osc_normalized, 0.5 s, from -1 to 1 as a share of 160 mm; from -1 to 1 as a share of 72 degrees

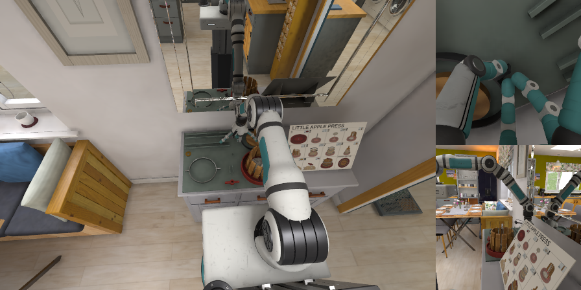R 704 -18 40, 0 0 -100, 100 -3 0, 12, tips 0 -16 147, 117 -38 125, 7 10 147, -8 10 147, -110 -36 130. Base. Camera 15 180 1017, 55 -5 -83, -9 -100 0

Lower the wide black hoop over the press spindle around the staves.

[0.000, -0.023, -0.085, 0.000, 0.000, 0.000, 0.86, 0.000, 0.000, 0.000, 0.000, 0.000, 0.000, 0.000, 0.000, 0.000, 0.000, 0.000, 0.000, 0.000, 0.000, 0.000, 0.000, 0.000, 0.000]
